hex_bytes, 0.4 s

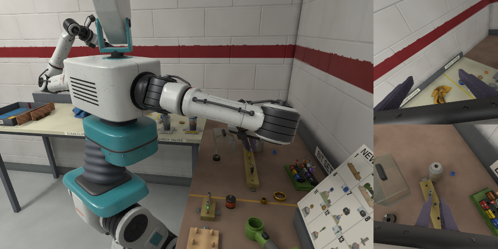R 273 485 895, 34 83 44, 79 0 -61, 21. L -406 97 1344, 47 45 76, 75 24 -61, 128. Base. Camera 564, -1 38 92, 100 2 0

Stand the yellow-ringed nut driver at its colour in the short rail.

7A980387A7EE804817D69800800800800800800000800800800
